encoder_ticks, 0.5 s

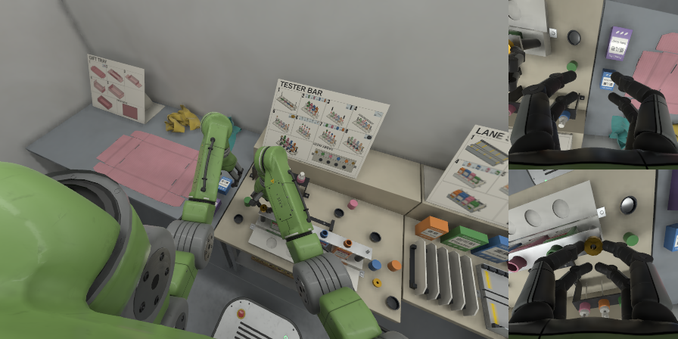R joints -41 18 31 56 131 133 97, 462 139 146, 0 0 -100, 26 97 0, 21, tips 18 -18 147, 18 19 147, -18 10 143, -18 -9 143. L joints 16 -17 71 58 59 -146 -40, 475 309 196, 1 0 -100, -12 99 0, 50, tips 19 33 146, 18 -33 146, -18 -33 146, -18 33 146. Torso joints 810. Base. Camera 102 32 848, 55 24 -80, 40 -92 0
1576,2251,2403,2688,3539,3559,3157,21,18,-18,147,18,19,147,-18,10,143,-18,-9,143,2228,1856,2858,2709,2715,390,1589,50,19,33,146,18,-33,146,-18,-33,146,-18,33,146,810,0,0,2048

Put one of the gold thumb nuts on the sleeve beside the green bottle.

1576,2253,2393,2689,3549,3546,3166,7,18,-14,145,18,13,145,-18,10,143,-18,-9,143,2228,1855,2859,2708,2716,389,1592,45,19,30,146,18,-29,146,-18,-29,146,-18,30,146,810,0,0,2048
